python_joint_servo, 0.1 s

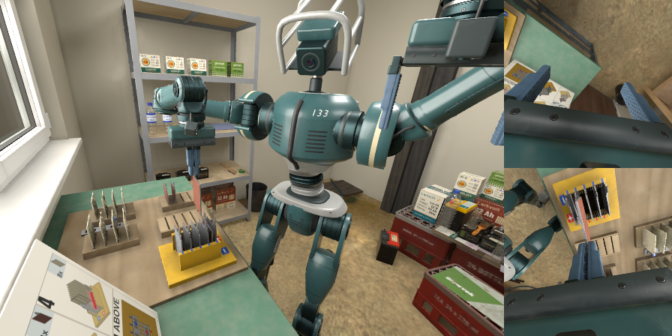R joints 100 47 -83 117 -77 100 8, 385 -171 1116, 0 -1 -100, 89 -45 0, 2. L joints -12 134 37 96 136 -101 30, 372 309 1306, 0 0 -100, 0 100 0, 110. Torso joints 452. Base. Camera 755 288 1350, -76 -54 -36, -59 80 5
right.servo_j([1.746, 0.826, -1.446, 2.041, -1.349, 1.746, 0.134])
right.gripper.move(0.002)
left.servo_j([-0.205, 2.345, 0.642, 1.673, 2.373, -1.756, 0.522])
left.gripper.move(0.110)
torso.move(0.452)
base.move(0.000, 0.000, 0.000)

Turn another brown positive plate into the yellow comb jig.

right.servo_j([1.680, 0.811, -1.501, 2.056, -1.444, 1.667, 0.091])
right.gripper.move(0.000)
left.servo_j([-0.205, 2.343, 0.641, 1.677, 2.372, -1.753, 0.524])
torso.move(0.454)
